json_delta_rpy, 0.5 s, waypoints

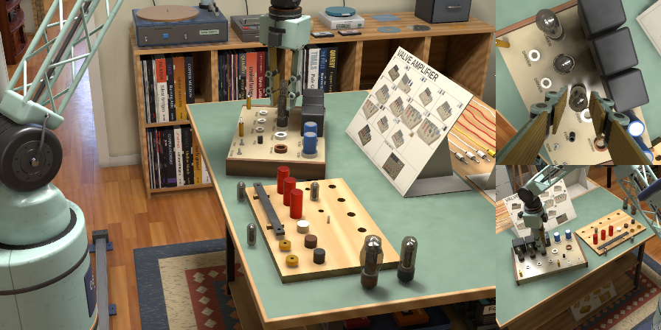R 708 404 146, 0 0 -100, 69 -73 0, 40. Camera 233 -1270 809, 19 87 -45, 98 -22 0

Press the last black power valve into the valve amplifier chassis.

{"arm": {"position": {"x": 1.9, "y": -21.8, "z": 70.6}}}
